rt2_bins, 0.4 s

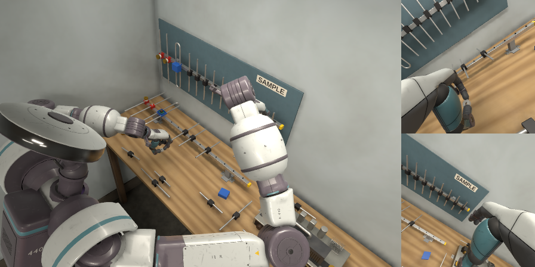R 687 -157 506, 0 0 -100, 100 0 0, 119, tips 21 -14 152, 30 130 154, 6 130 155. L 607 285 90, 3 -1 -100, -100 0 -3, 6, tips 24 -39 133, 27 -74 135, 9 -56 78. Base. Camera 10 -599 1211, 51 52 -68, 74 -68 4

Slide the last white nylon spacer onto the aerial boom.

0 128 128 128 128 128 128 0 128 128 128 128 128 128 128 128 128 171 206 138 127 127 129 255 128 128 128 128 128 128 128 128 128 128 128 128
